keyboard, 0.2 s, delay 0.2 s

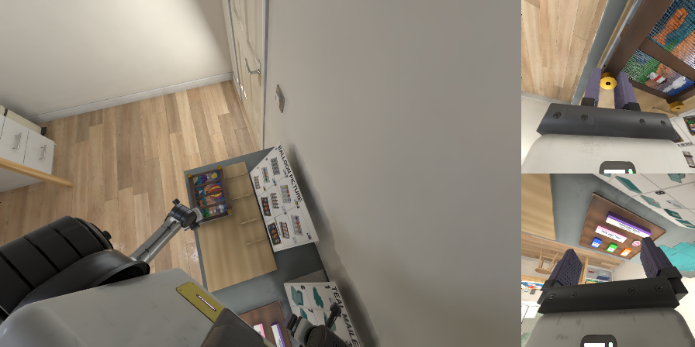R 127 718 -244, -17 98 -13, 79 6 -61, 94. L -304 918 114, 0 100 0, 84 0 55, 25. Base. Camera 1795, 0 93 36, 100 0 0

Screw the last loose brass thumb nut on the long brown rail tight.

L> e24 x25
